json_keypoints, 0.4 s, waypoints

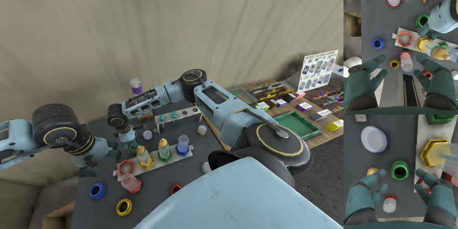R 460 -68 80, -1 0 -100, -93 38 1, 60, tips 19 -38 131, 19 38 131, -19 38 131, -19 -38 131. L 362 42 222, 1 0 -100, -10 -99 0, 60, tips 19 38 131, 19 -38 131, -19 -38 131, -19 38 131. Base. Camera 115 -49 628, 51 -41 -76, -63 -78 0
{"right": {"points": [460.6, -67.7, 199.6, 496.3, -83.0, 79.3, 422.7, -52.8, 80.0], "thumb": [18.6, -38.1, 130.8], "index": [18.6, 37.7, 131.3], "middle": [-18.6, 38.2, 131.1], "ring": [-18.6, -38.1, 130.7]}, "left": {"points": [360.7, 41.5, 341.9, 358.0, 2.0, 221.8, 366.1, 81.7, 222.1], "thumb": [18.5, 38.4, 130.8], "index": [18.6, -37.9, 130.8], "middle": [-18.6, -37.9, 131.2], "ring": [-18.6, 37.8, 130.9]}, "base": [0.0, 0.0, 0.000]}

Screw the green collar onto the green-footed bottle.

{"right": {"points": [460.7, -68.3, 188.4, 498.5, -81.7, 68.4, 423.4, -54.4, 68.3], "thumb": [18.6, -37.8, 130.8], "index": [18.6, 38.0, 131.3], "middle": [-18.6, 38.1, 131.2], "ring": [-18.6, -37.9, 130.7]}, "left": {"points": [301.9, 21.7, 292.2, 303.4, -18.5, 172.2, 300.0, 61.9, 172.2], "thumb": [18.5, 38.1, 130.8], "index": [18.6, -38.2, 130.8], "middle": [-18.6, -38.2, 131.1], "ring": [-18.6, 38.2, 130.9]}, "base": [0.1, 0.1, 0.000]}
